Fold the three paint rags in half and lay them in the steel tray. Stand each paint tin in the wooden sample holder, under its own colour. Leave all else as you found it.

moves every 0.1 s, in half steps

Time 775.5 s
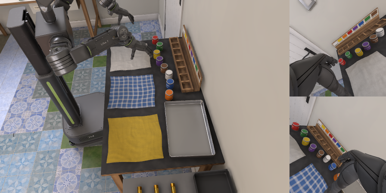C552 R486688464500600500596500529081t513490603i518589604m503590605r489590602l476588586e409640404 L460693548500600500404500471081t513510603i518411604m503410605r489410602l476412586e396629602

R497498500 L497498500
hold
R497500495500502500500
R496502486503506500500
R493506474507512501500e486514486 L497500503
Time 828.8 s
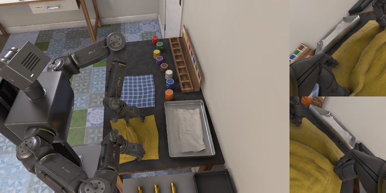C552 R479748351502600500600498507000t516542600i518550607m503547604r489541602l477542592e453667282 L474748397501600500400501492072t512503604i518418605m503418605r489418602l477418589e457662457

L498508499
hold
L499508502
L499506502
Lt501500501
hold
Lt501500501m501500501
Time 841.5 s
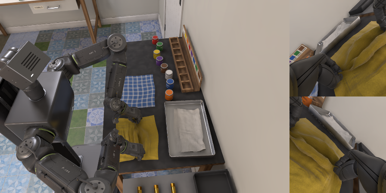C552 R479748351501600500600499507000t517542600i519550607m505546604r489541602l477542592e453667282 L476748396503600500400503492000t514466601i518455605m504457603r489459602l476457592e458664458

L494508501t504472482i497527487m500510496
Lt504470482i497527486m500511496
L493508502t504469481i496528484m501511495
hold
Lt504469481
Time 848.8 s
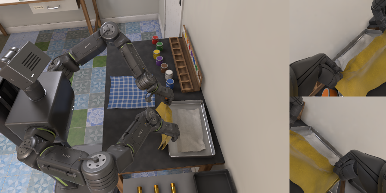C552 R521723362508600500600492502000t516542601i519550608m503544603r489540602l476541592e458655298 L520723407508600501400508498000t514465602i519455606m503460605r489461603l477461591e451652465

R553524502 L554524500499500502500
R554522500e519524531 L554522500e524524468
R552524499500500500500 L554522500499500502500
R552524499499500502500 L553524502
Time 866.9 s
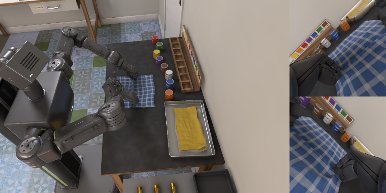C552 R470748430502600500600498502000t512542600i519544606m504548605r490539603l477540592e459676360 L469749478503600500400503499000t513460600i516451604m501456603r489456602l477454592e379683507

Rt506528480 Li500521491r500501500l500501500
R498508499 Ll500501500
Li498521490r500501500
Lt504472481m498510495
L498508499l500501500
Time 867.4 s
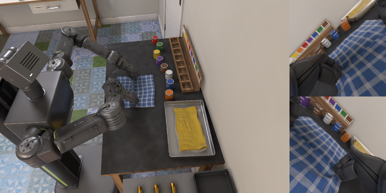C552 R470748430503600500600497502000t512542600i519544606m504548605r490539603l477540592e459676360 L469748478503600500400503498000t515460600i519451605m507456604r489458602l477456592e379683507

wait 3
R498498499 L500498497
R498488499 L500488497500500503500
R500470500e500476497 L501470496
R500452500502500501500m500489494e498462499 L501450496m497511494
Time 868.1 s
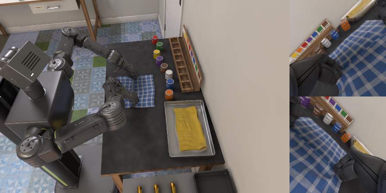C552 R471747430502600500600498503000t512542600i519543606m504548605r490538602l477540592e459675360 L470747478502600500400502498000t515460601i519451605m507455605r489458602l477457592e379683507

R501436498e497448497 L499432494499500502500r500501500
R501426498e495442496 L501424496
R504420498e493438496 L504418495
R505418497e491438495 L505418494500500500500
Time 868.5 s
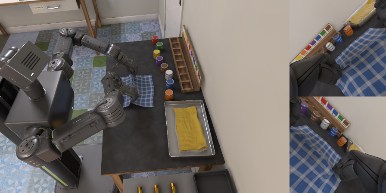C552 R471736430502600501600498502000t512543600i519542606m505549605r490538602l477540592e458666359 L470736478501600500400501498000t515460601i519451605m507455605r489458602l477457592e377683507

R505418494m499488494e490438490 L505416494
R505418491498500499500e489440488 L506416492501500498500
R507418488500500497500e489440486 L509418489
R512420482e488440480 L513420485501500496500
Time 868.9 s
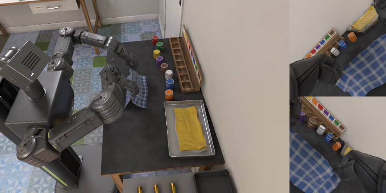C552 R472724430502600500600498503000t510545599i518539604m503549605r490538602l477540592e457655357 L471724477501600500400501498000t515460601i519451605m507455605r489459602l477457592e378682507

R520426470500502497500t508525482i496478486 L518428471
R524436458 L523436459
R527446445500500497500 L527446447
R529454436 L531452440501500498500
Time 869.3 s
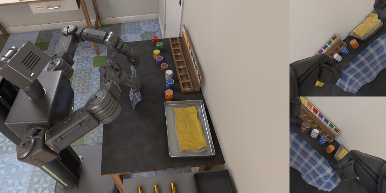C552 R475713425503600500600497502000t510545599i518538604m502549605r490538602l477540592e456648350 L474713472503600500400503498000t515460601i519451605m507455605r489459602l477457592e385679507

R530462432 L533460434
R531470427 L533468428500500497500m497512494
R532478426e503476433 L534478427
R534486424500502497500e491460438 L535486425
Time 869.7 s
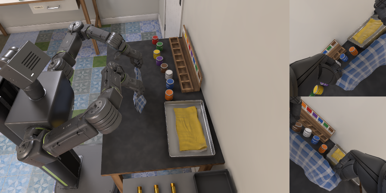C552 R481706414504600501600496502000t510545599i518538604m502549605r490538602l477540592e458644338 L480706461504600500400504498000t515460601i519451605m507455605r489459602l477457592e397674507

R535492423e480448445 L535492425500500497500
R535494423e480454445 L534496424
R533496421e487472440 L534498424
R533498421e493488435 L535500423
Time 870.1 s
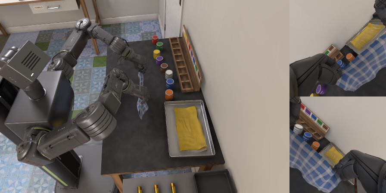C552 R487705402505600501600495502000t510545599i518538604m502549605r490538602l477540592e455637329 L486705449504600500400504498000t515460601i519451605m507455605r489459602l477457592e409669504

R534498420 L535500423e577466465
R533498421 L536500424e580470459
R533498421 L535498423500500497500e575474458
R533498421500500497500 L534500424e574476454
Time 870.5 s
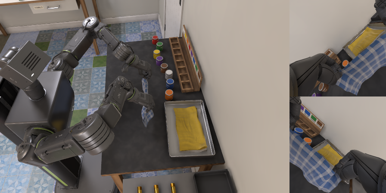C552 R493705389505600501600495502000t510545599i518538604m502549605r490538602l477540592e455636318 L492705437504600500400504498000t515460601i519451605m507455605r489459602l477457592e422664498

R535500423 L534500424
R535500423 L535500423500500497500e568468445
R536500421 L535502423e565462439
R535502423 L536502424
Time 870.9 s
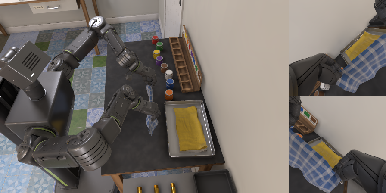C552 R499705377506600501600494502000t510545599i518538604m502549605r490538602l477540592e453638307 L498705424505600500400505498000t515460601i519451605m507455605r489459602l477457592e433659489

R534504424500500497500e492526434 L534504427500500497500
R531506427 L531506430
R526508436500500497500 L528510437501500496500
R524508445 L525508448
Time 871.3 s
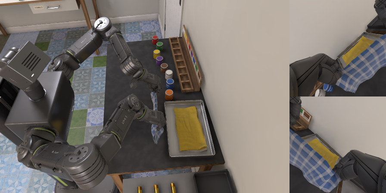C552 R505706366507600501600493502000t510545599i518538604m502549605r490538602l477540592e452641297 L503706413506600500400506498000t515460601i519451605m507455605r489459602l477457592e442656480

R519506458 L519506461
R513504472 L511504473t503471480
R507502482498500499500 L507504485
hold
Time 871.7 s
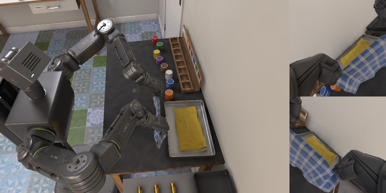C552 R507707361508600501600492502000t510545599i518538604m502549605r490538602l477540592e451643293 L506706407507600500400507498000t515460601i519451605m507455605r489459602l477457592e446656475

Li497522489
Ll500501500
hold
hold
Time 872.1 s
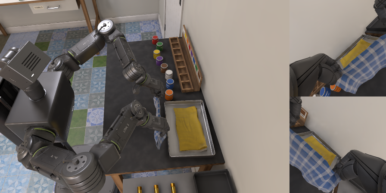C552 R507707360508600500600492502000t510545599i518538604m502549605r490538602l477540592e451643292 L506707407507600500400507499000t515460601i519451605m507455605r489459602l477457592e446656475

hold
hold
hold
hold
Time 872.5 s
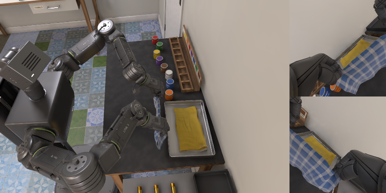C552 R507707360508600500600492502000t510545599i518538604m502549605r490538602l477540592e451643292 L506707407507600500400507499000t515460601i519451605m507455605r489459602l477458592e446656475

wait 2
R499506502 L499508502
R499512502 L499514502500498500500
R500524503 L502526501
R503534505 L504536501
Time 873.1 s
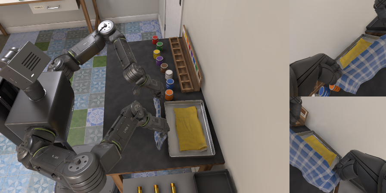C552 R508709360508600500600492502000t510545599i518538604m502549605r490538602l477540592e451644293 L507709407507600500400507498000t515460601i519451605m507455605r489459602l477458592e446657475

R511542506499500502500e519518515 L513544500499498502500
R519546505500500503500e520522519 L520550501
R529544503m502487494 L530546501500500503500
R538538500500500503500 L538540500e518518481
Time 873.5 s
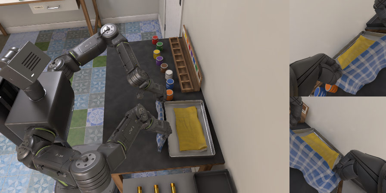C552 R510716361506600500600494502000t510545599i518538604m503549606r490538602l477540592e454647295 L510716407506600500400506497000t515460601i519451605m507455605r489459602l477458592e448661474

R546528501 L546528501e518514478
R551520500 L551520500e518514478
R554518500 L553516502e519512474
R554516500 L553516502
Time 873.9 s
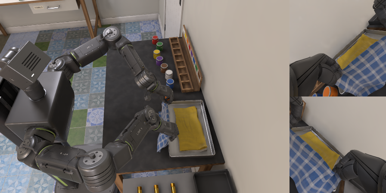C552 R520720361505600500600495502000t511545599i518538604m504550606r490538602l477540592e457651298 L519720407505600500400505498000t515460601i519451605m507455605r489459602l477458592e451663470

R554518500 L553518502
R554516500 L554518500
R554518500 L554518500
R554520500 L554520500
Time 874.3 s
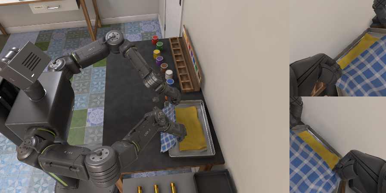C552 R529723361505600500600495502000t511545599i518538604m504550606r490538602l477540592e460655302 L528724407505600500400505498000t515460601i519451605m507455605r489459602l477458592e454666466

R551522500e519530531 L553520502
R551522500e516528531 L551522500
R550524499e518530535 L550524502
R548526501 L550526502
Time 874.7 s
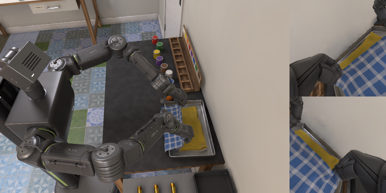C552 R537727361505600500600495502000t511545599i518538604m504550606r490538602l477540592e463659307 L537728408505600500400505498000t515460601i519451605m507455605r489459602l477458592e457669461

R548526501 L550528502
R548528501 L548528501
R548528501 L548528501
R548528501500500500500 L548528501500500500500
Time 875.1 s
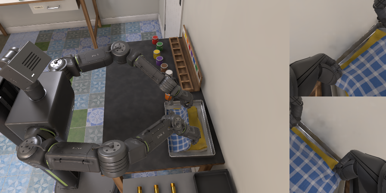C552 R546732362505600500600495502000t511545599i518538604m504550606r490538602l477540592e465666312 L545732408505600500400505498000t515460601i519451605m507455605r489459602l477458592e460674454

R548530501 L548528501499500502500
R548530501500500503500 L548530501
R548530501 L546528501
R544528500 L543526501
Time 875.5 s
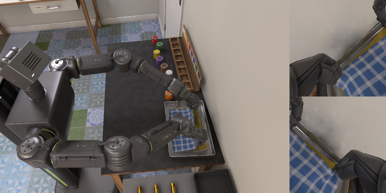C552 R554737362503600500600497502000t511545599i518538604m504550606r490538602l477540592e467674320 L553737408504600500400504498000t515460601i519451605m507455605r489459602l477458592e463679445

R538524500 L538522500
R531520500 L533520501
R521516499 L523514501
R513510500 L513512500
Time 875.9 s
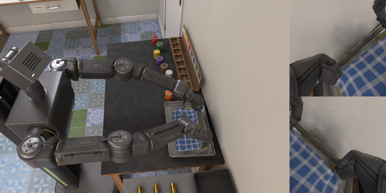C552 R560741362503600500600497502000t511545599i518538604m504550606r490538602l477540592e467682331 L559741408504600499400504498000t515460601i519451605m507455605r489459602l477458592e464685434

R506506499
hold
L496498502
hold
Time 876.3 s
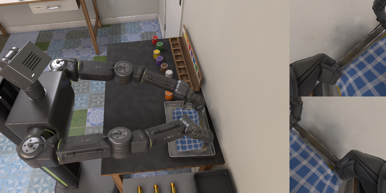C552 R561741362503600500600497502000t511545599i518538604m504550606r490538602l477540592e466686336 L560741408504600500400504498000t515460601i519451605m507455605r489459602l477458592e464686431

hold
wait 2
R488490498 L490492500
R486484499 L487486500
R478476498 L480476499
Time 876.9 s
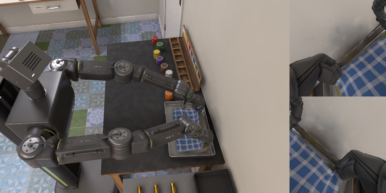C552 R561740362504600500600496502000t511545599i518538604m504550606r490538602l477540592e466684334 L560741408504600500400504498000t515460601i519451605m507455605r489459602l477458592e464686432

R473468498 L474468500
R466460498 L469460500e498460550
R463454498e501444452 L463454501
R460452498 L460452501
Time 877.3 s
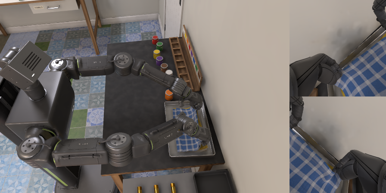C552 R557736362504600500600496502000t511545599i518538604m504550606r490538602l477540592e467676324 L557736408505600500400505498000t515460601i519451605m507455605r489459602l477458592e463679441

R460452498 L459452500
R458452497 L459454500
R457454496 L457454499
R454456496 L456456500
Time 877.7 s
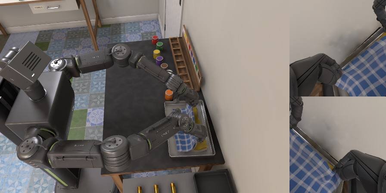C552 R551728362504600500600496502000t511545599i518538604m504550606r490538602l477540592e466667317 L550728408505600500400505498000t515460601i519451605m507455605r489459602l477458592e462673449

R453460498 L453458500
R450462498500500500500 L450464501
R449466500e486462470 L448466501
R446470500e484462472 L446470500
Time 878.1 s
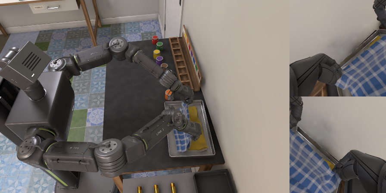C552 R543722362504600500600496502000t511545599i518538604m504550606r490538602l477540592e464660311 L542722408505600500400505498000t515460601i519451605m507455605r489459602l477458592e459668456

R446472497e484466472 L444472499
R444478499e484470472 L444478499
R446482497e484476472 L447482498
R450490498e488482480 L452488499
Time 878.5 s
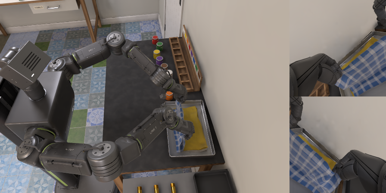C552 R535718362505600500600495502000t511545599i518538604m504550606r490538602l477540592e461654306 L534718407505600500400505498000t515460601i519451605m507455605r489459602l477458592e456664462

R457492499e490486484 L459492500
R467496499 L466496501
R476496498 L474498500
hold
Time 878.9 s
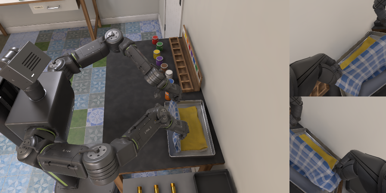C552 R529717361504600500600496502000t511545599i518538604m504550606r490538602l477540592e459652303 L529717407504600500400504498000t515460601i519451605m507455605r489459602l477458592e454663465

hold
hold
R497500500
hold
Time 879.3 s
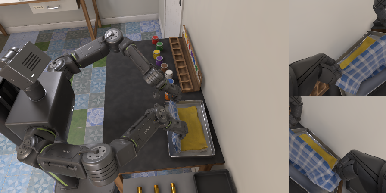C552 R528717361504600500600496502000t511545599i518538604m504550606r490538602l477540592e459652302 L527717407504600500400504498000t515460601i519451605m507455605r489459602l477458592e454663466

hold
hold
hold
R497498500 L496500502
